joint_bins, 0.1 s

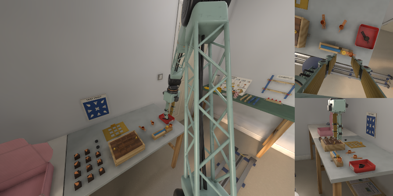R joints 38 30 115 1 35 134, 563 -407 220, 1 1 -100, 13 -99 -1, 60. Torso joints 145. Camera 56 161 801, 74 -48 -48, -54 -84 0

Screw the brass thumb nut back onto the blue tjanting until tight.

done
